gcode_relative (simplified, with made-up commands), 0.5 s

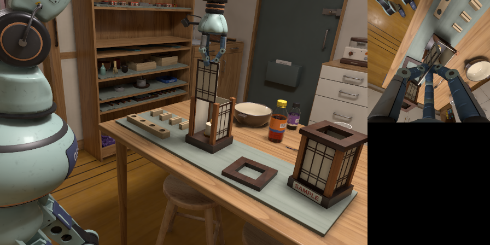R 497 153 328, -4 -2 -100, 83 55 -4, 0, tips 0 -9 147, 5 5 147, -7 5 146. Base. Camera 156 -765 510, 26 89 -38, 96 -26 6

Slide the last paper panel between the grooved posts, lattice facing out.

G91 G1 X0.1 Y0.1 Z-10.5 A0.0 B0.0 C0.0 S0.0
